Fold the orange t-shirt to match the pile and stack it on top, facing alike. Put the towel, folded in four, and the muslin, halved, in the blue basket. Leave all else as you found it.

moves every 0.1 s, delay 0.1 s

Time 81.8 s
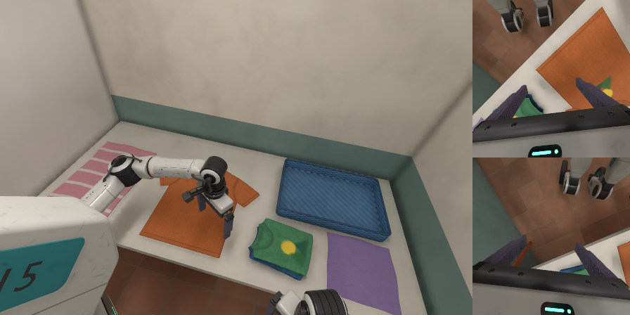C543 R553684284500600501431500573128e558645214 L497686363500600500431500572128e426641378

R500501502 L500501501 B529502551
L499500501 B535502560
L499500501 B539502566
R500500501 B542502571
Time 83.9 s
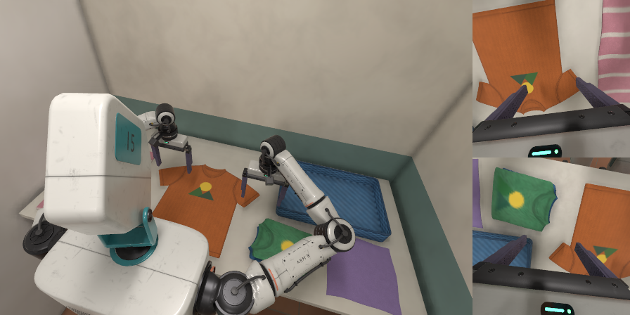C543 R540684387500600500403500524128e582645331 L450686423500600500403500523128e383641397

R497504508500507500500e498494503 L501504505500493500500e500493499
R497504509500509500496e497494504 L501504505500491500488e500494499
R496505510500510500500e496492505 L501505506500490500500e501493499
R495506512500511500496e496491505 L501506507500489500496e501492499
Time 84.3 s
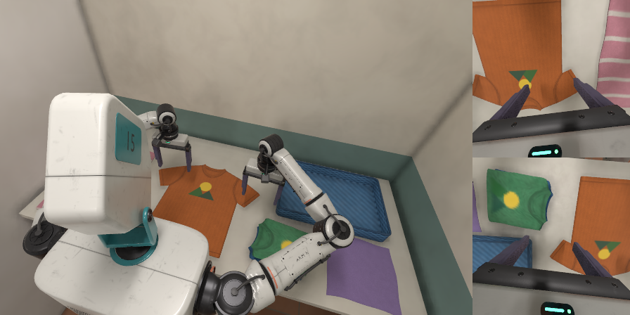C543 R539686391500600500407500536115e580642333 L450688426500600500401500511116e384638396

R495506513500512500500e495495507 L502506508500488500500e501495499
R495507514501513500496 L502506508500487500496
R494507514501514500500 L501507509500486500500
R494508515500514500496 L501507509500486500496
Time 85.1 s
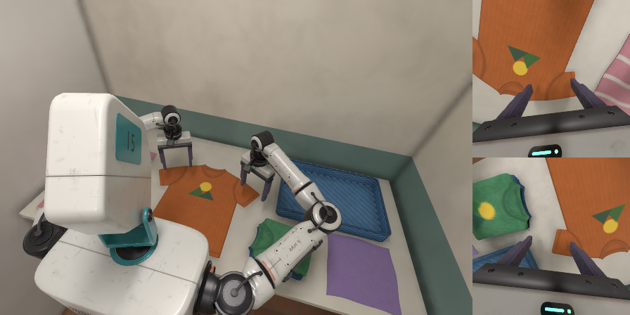C543 R534693404500600500430500571100e573642343 L452694433500600500405500469100e388638397

R493509518500517500500 L502509511500483500500
R493510519500517500496 L502509511500483500495
R493510519501518500500 L502509512501482499500
R493509519501518500496 L502508512501482499496
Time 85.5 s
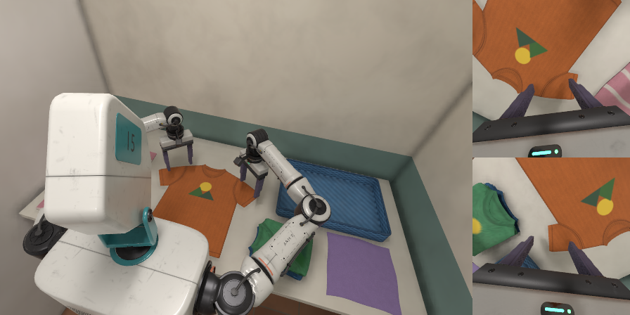C543 R530697412500600500451500587092e568643349 L452698438500600499417499445091e390640398

R493509519500518500500 L502508511500482500500
R492509519500518500496 L503509511500482500496
R493509518501517500500 L503509511500483500500
R493509518501517499496 L502509511500483500496
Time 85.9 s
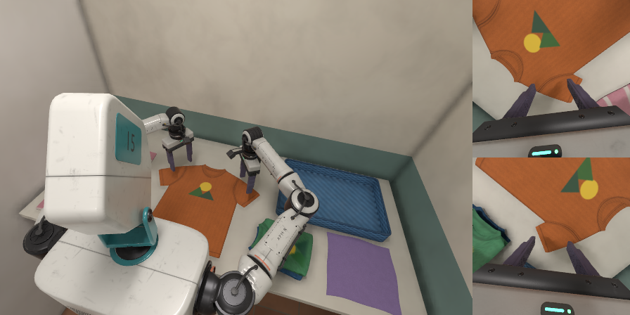C543 R527701420500600499477501597084e561644355 L453702444500600500435500424083e395642398

R493509518501517500500 L502508511501483500500
R493509518501516500496 L502508511501484500496
R494508517500516500500 L502508510500485500500
R494508516500515500495 L502508510500485500496
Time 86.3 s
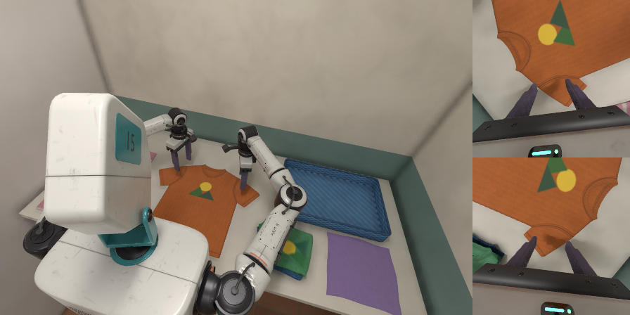C543 R524704427500600500500500600076e555645359 L454705448500600500454500411075e398643398

R494508516501514500500 L502507510501485500500
R495507515501514499496 L502506509501486500496
R495506514500513499500 L502506508500487500500
R495506513500512500496 L501506508500488500496
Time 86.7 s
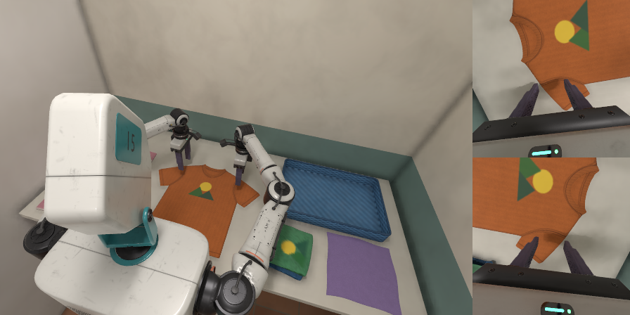C543 R521708434500600500525500597067e544647365 L455708452500600500478500403067e403645398

R496506512501511500500 L501506507500489500500
R497505510501510500496 L501505506501490500496
R497505509501508500500 L501504506501492500500
R496504508500507500496 L501504505500493500496
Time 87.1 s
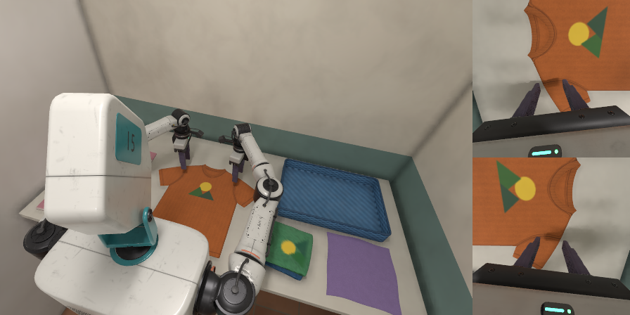C543 R519711439500600500541500591059e538648367 L455711455500600500494500400059e407646398

R497503507500506500500 L501503504500494500500
R498502505500504500500 L501502503500496500500
R500501503501502499500 L501501502500498500500
R500501501 L500500500
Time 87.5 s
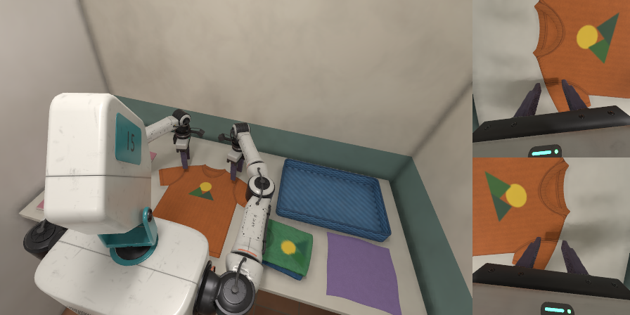C543 R518712442500600500547501588055e533648368 L455712457500600500502500400055e409647398

R500500500500500500500
hold
hold
R500503500 L500503500
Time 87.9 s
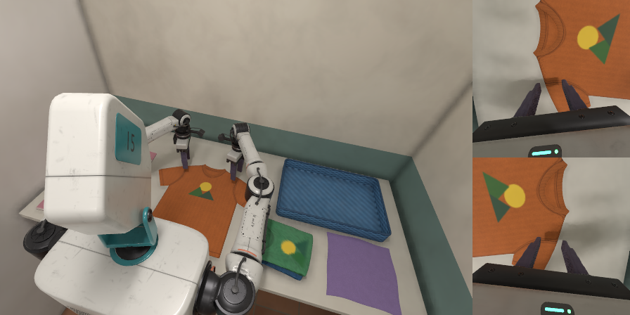C543 R518712442500600500548500588055e533648368 L455712457500600500502500400055e409647398

R500506500 L500506500
R500509500 L500509500
R500510500 L500510500
R500511500 L500511500
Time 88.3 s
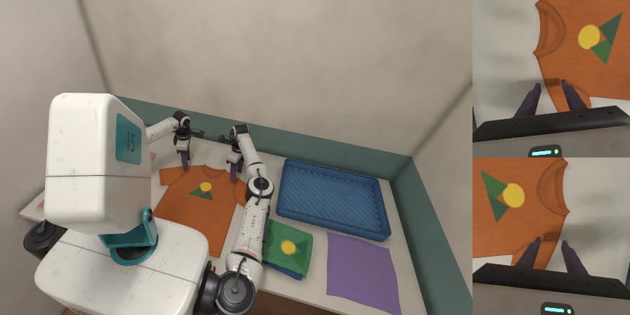C543 R518715442500600500548500588055e533650368 L455715457500600500502500400055e409649398

R500511500 L500512500
R500511500 L500511500
R500510500 L500510499
R500508500 L501508499
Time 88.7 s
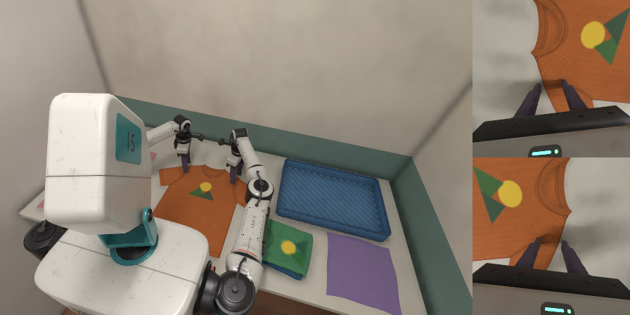C543 R518720442500600500548500588055e533652368 L455720457500600500502500400055e409651398

R500506499 L501506500
hold
R500501500 L500501500
hold
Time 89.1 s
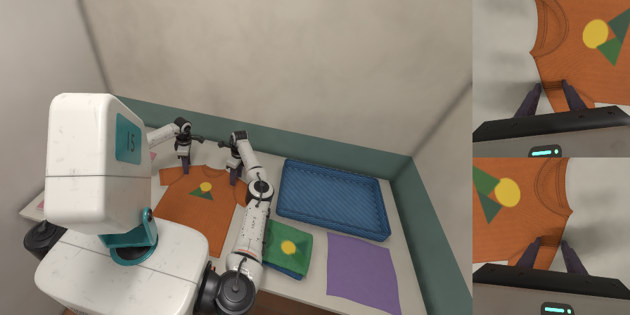C543 R518722442500600500548500588055e534653368 L456722457500600500502500400055e409652398

R500501500
hold
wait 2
R500502500500500500494 L500502500501500500494
hold
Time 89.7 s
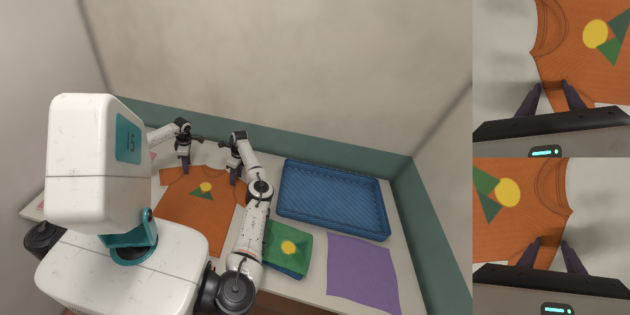C543 R518722442500600500548500588055e534653368 L456722457500600500502500400055e408652398

hold
hold
hold
hold
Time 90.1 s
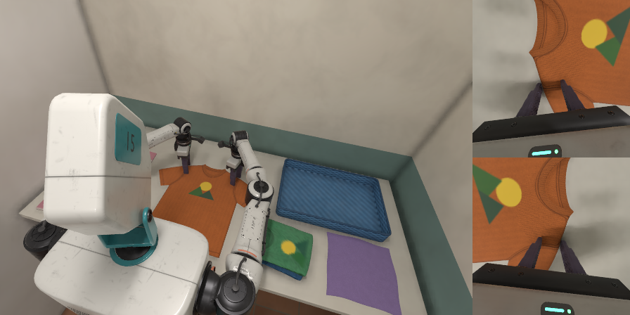C543 R518722441500600500548500588049e534653368 L455722456500600500502500400049e408652398

R501502501500500500494 L500502501500500500494
hold
hold
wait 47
R500502501501500499494 L500502501500500500493
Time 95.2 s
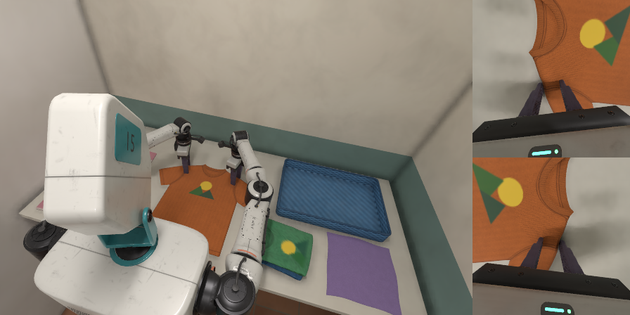C543 R518722441499600500548501588043e533653368 L455722456500600500502500400043e408652398

hold
R501502501500500500500
L500502501501500500504
hold
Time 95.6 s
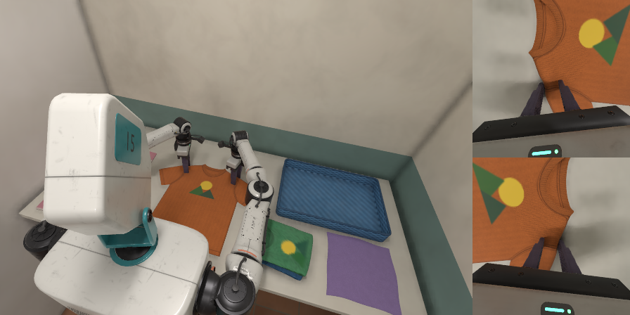C543 R518722441500600500548500588037e533653368 L456722456500600500502500400036e408652398

hold
hold
R500502501500500499494 L500502501500500501493
hold
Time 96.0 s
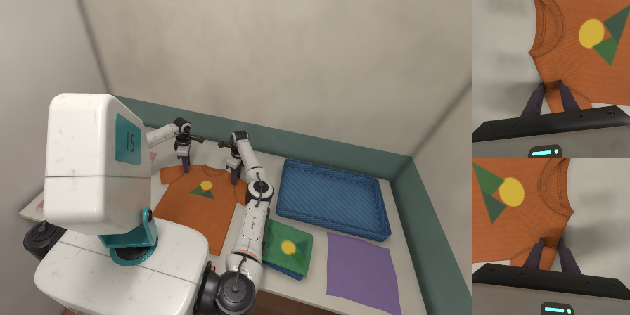C543 R518722441500600500548500588031e533653368 L456722457500600500502500400037e409652398

L500502501500500500500
L500502501500500500504
hold
hold
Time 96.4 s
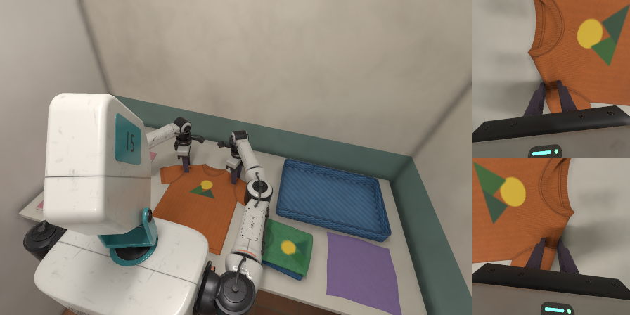C543 R518722441500600500548500588031e533653368 L456722457500600500502500400031e409652398

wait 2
L500502500500500500497
L500502500500500500509
L500502501500500500490
hold
L500502501501500500515
hold
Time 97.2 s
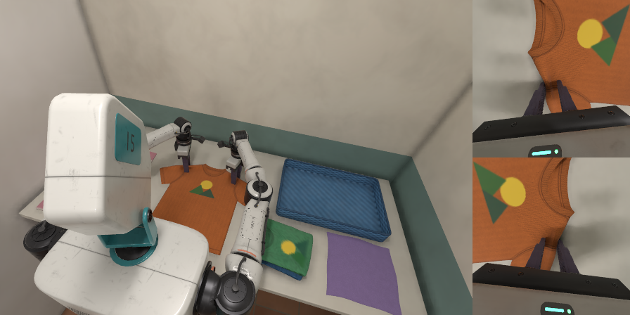C543 R518722441500600500548500588031e533653368 L456722457500600500502500400030e409652398

L499502501500500500509
hold
hold
hold
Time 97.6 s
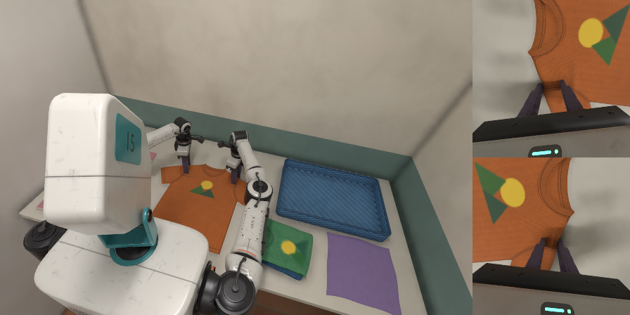C543 R518722442500600500548500588031e533653368 L456722457500600500502500400045e409652398

hold
hold
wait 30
R501502500501500500493 L500502501501500500494
hold
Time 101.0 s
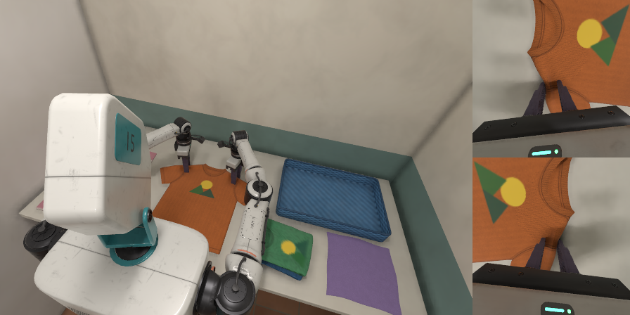C543 R518722441500600500548500588031e534653368 L456722456500600500502500400031e409652398

hold
R500502501500500500504
hold
hold
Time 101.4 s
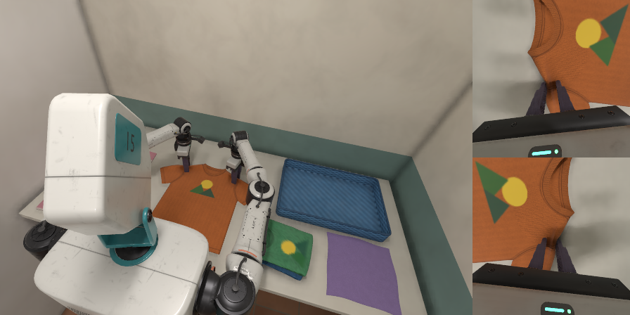C543 R518722441500600500548500588025e534653368 L456722457500600500502500400025e408652398

hold
R500502501500500500493 L500502501500500500494
hold
L499502501500500501497
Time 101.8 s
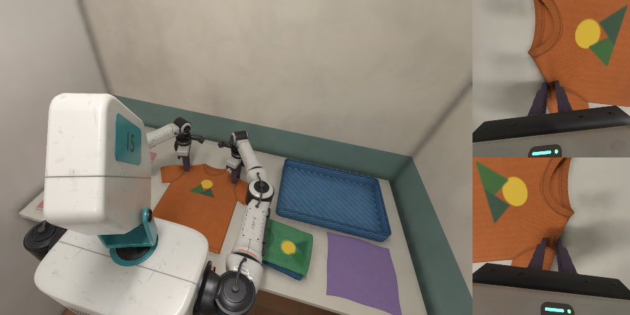C543 R518722442500600500548500588025e534653368 L456722457501600500502500400019e409652398

R501502500500500499504
hold
hold
R501502500500500500493 L499502501500500500496
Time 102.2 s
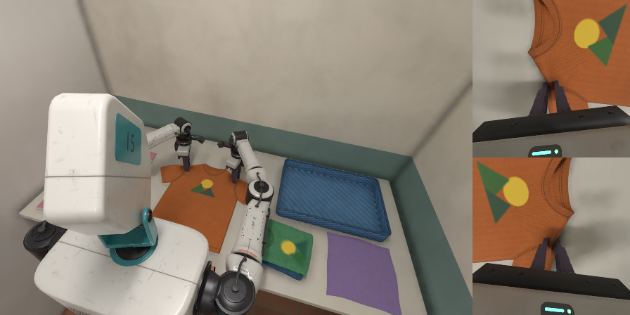C543 R518722442500600500548500588019e534653368 L456722457500600500502500400017e409652398

hold
hold
R501502500500500500504
hold
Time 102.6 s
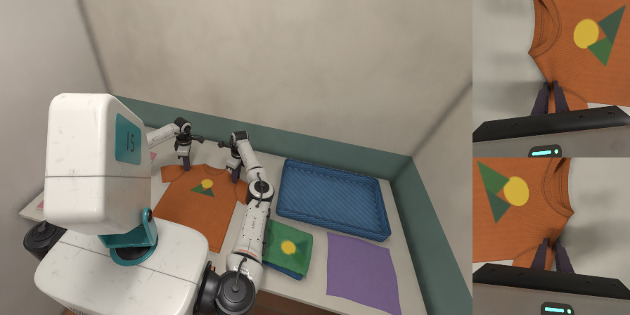C543 R518722441500600500548500588012e534653368 L456722456500600500502500400013e409652398

R501502501
R501502501500500499493 L499502501501500500494
R501502500500500499493 L499502501501500500494
R501502500500500500493 L499502501500500500494
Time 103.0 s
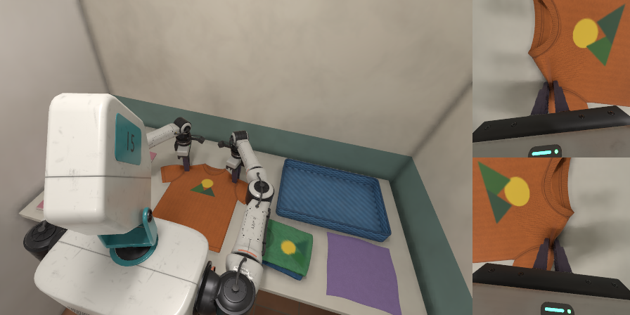C543 R518722441500600500548500588011e534653368 L456722456501600500502500400005e408652398

R501502501500500500495
hold
hold
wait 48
R501496500501499499500 L500496501501500501500
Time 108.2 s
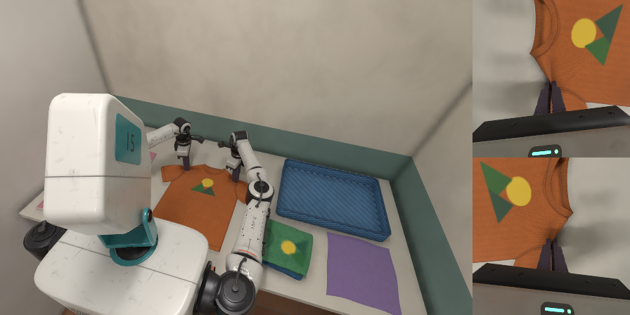C543 R518722442500600500548500588004e534653368 L456722456501600500502500400005e408652398

R501489499502499499500 L499490500502501500500
R501483499503499499500 L499483499503502499500
R500478499503498499500 L499478498504502499500
R499475498504498499500 L499475498504501499500
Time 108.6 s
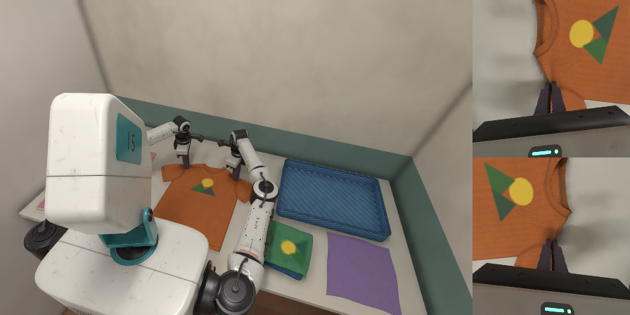C543 R518716441501600504547496588004e539650367 L456716456501600503501503400005e403648399

R500473498504498499500 L499473498504501499500
R500471498504498499500 L499471498504502499500
R499470498505498498500 L499470499505503499500
R500469499505498498500 L499469499505502499500
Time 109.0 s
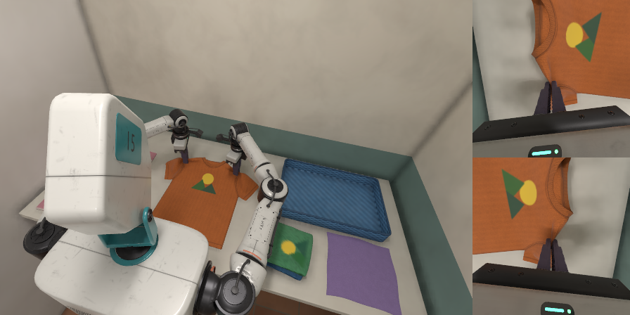C543 R517704440502599510544490589004e545644364 L455704455503599510498510401005e397642398

R500469499505498498500 L500469499505502499500
R500471500505498498500 L500471500505502499500
R500471501505498498500 L500471501505502499500
R501471502505498498500 L500471502506502499500
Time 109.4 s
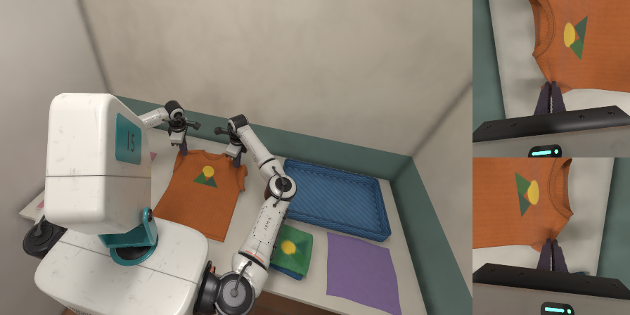C543 R517691440505598519541481589004e548637362 L455691455505598519495519402005e393636397

R501471502506497498500 L501471502507503499500
R501470504507497498500 L501470504507503499500
R502468506508498497500 L501468506508502499500
R502466507508498496500 L502466507509502499500
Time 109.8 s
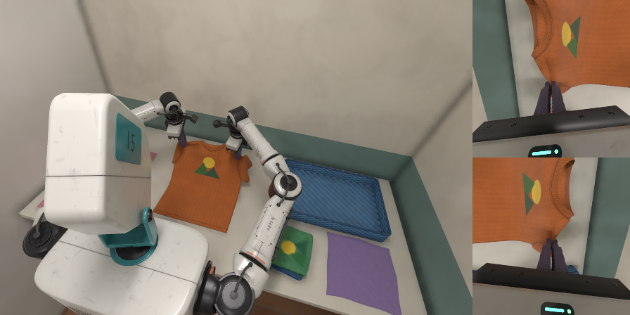C543 R518677442507596529536471588004e550631359 L456677457507596529492529405005e390630395

R502465507509497496500 L502465508510503498500
R502464508509497496500 L502464508510503498500
R503464509510498496500 L502464508510502499500
R503464509510498496500 L503464510510502499500
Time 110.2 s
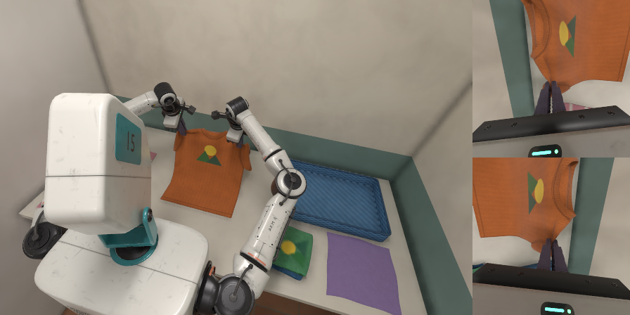C543 R519662445510590542531457585004e550625357 L456662460511590542489543410005e389624393

R503465509510497496500 L503465510511503499500
R503465510509497496500 L502466510511502498500
R503466510509498496500 L502466509510502498500e498486494
R503468509509498496500 L502467509510502499500
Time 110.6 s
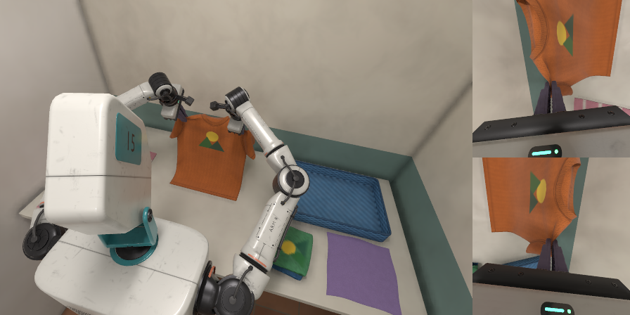C543 R520646449513582555525443579004e550619355 L457646464514582555487557419005e388618391

R502470509509498496500 L502469509510502500500
R502471508509499496500 L502472509509502499500
R502474507508499496500 L502474508508501499500
R502477507506499497500 L502478506507501499500
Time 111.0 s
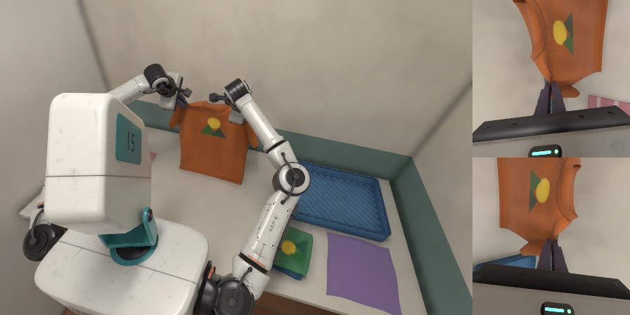C543 R520634453516575565521433572004e549616353 L458634468516574565485567427005e388615389

R502481506505499497500 L502481505506501500500
R501485505505499497500 L500485505505501500500
R501489503504499498500 L501489503504501500500
R501494501 L501494502
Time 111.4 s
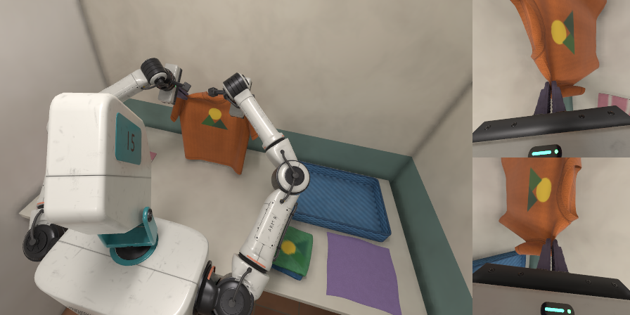C543 R521625455517568572516426566004e548614352 L459625470517568571484573434005e389612388

hold
hold
hold
hold
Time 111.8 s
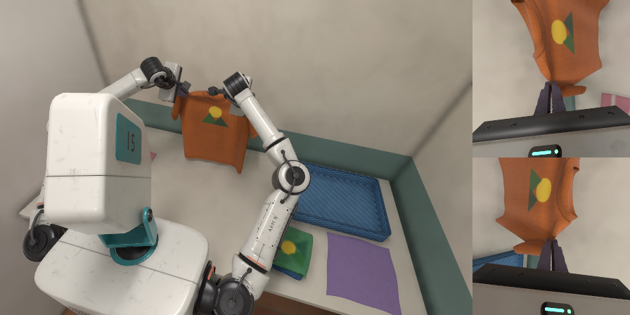C543 R521624455517567572516426565004e548613352 L459624471518567572484574435005e389612388

hold
hold
hold
hold
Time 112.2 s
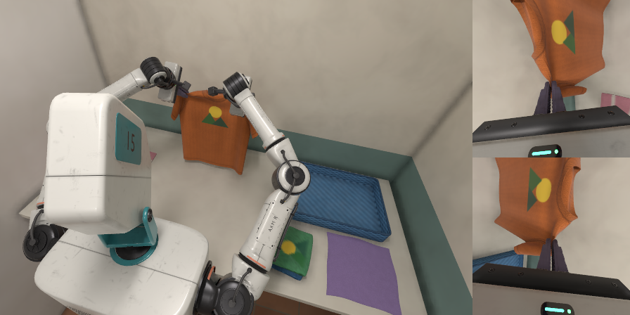C543 R521624455517567572516426565004e548614352 L459624471518567572484574435005e389612388

hold
hold
hold
hold
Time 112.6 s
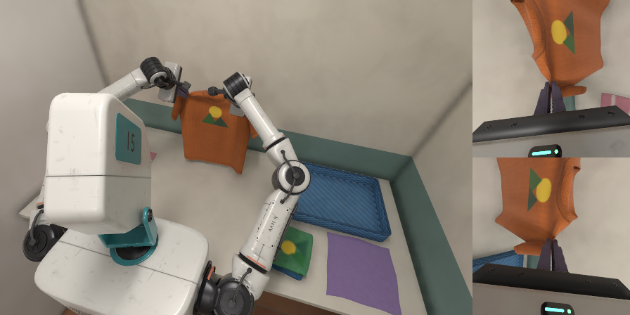C543 R521624455517567572516426565004e548614352 L459624471518567572484574435005e389612388

hold
hold
hold
hold
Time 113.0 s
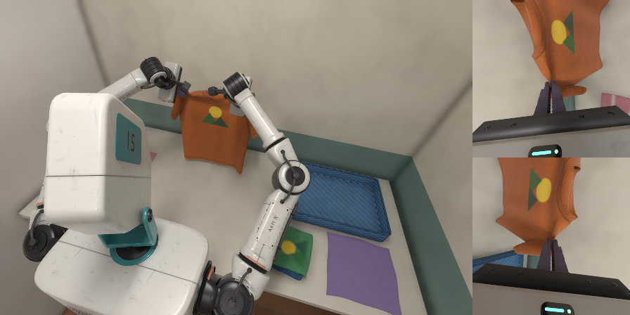C543 R521624455517567572516426565004e548614352 L459624471518567572484574435005e389612388

hold
hold
hold
hold
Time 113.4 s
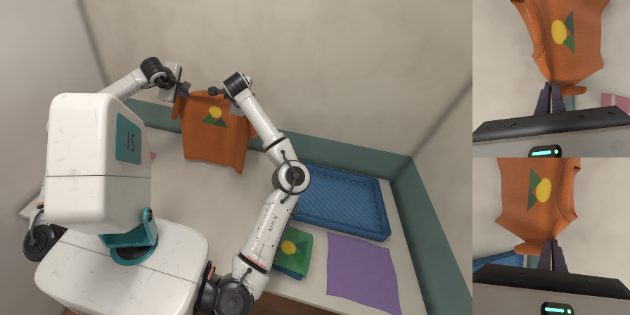C543 R521624455517567572516426565004e548614352 L459624471518567572484574435005e389612388

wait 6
R500503498 L499503498
R499506496499500500500 L498506495499500500500
R499509494498500500500 L498509494498500501500
R498511492497500500500 L498511493498500501500
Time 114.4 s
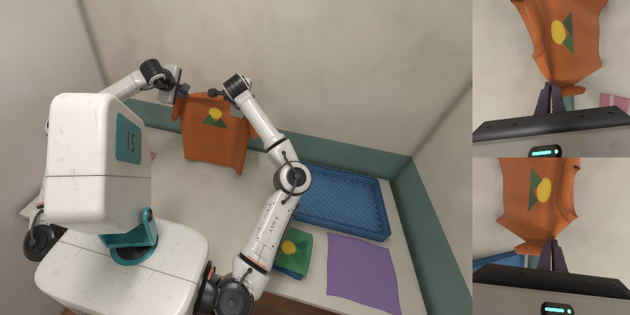C543 R521626454517568571516426566004e549614352 L459627469517568571484573434005e388613388

R498513491497500500500 L497513491498500501500
R497514490497499501500 L496513490498500501500
R497514489497499501500 L497514489497501502500
R498514488497500500500 L497515488497501502500
